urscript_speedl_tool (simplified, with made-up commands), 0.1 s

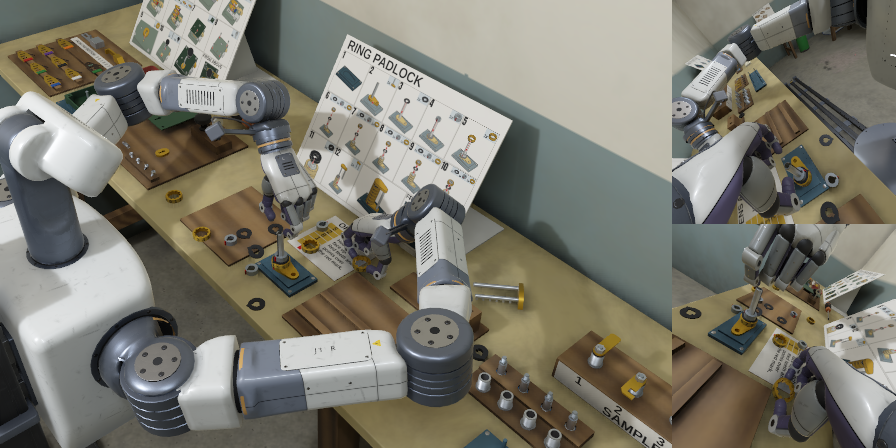R 58 947 1014, -18 98 -3, -65 -9 76, 17, tips 17 24 106, 17 68 108, 6 44 66, -10 41 59, -21 41 53. L -87 858 1009, -11 99 -8, -58 1 82, 22, tips 17 -21 106, 17 -73 108, 6 -43 74, -9 -40 66, -21 -39 59. Base. Camera 952, 1 64 77, 100 -1 0

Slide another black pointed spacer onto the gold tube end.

right: speedl(in_tool([0.054, 0.040, -0.075, 0.01, -0.03, 0.31]), a=5)
right: rq_move(219)
right: set_thumb([0.000, 0.000, 0.000])
right: set_index([0.000, 0.000, 0.000])
right: set_middle([0.000, 0.000, 0.000])
right: set_ring([0.000, 0.000, 0.000])
right: set_little([0.000, 0.000, 0.000])
left: speedl(in_tool([0.001, 0.078, 0.008, 0.11, 0.05, -0.80]), a=5)
left: rq_move(196)
left: set_thumb([0.000, 0.000, 0.000])
left: set_index([0.000, 0.000, 0.000])
left: set_middle([0.000, 0.000, 0.000])
left: set_ring([0.000, 0.000, 0.000])
left: set_little([0.000, 0.000, 0.000])
set_base([0.000, 0.000, 0.00])
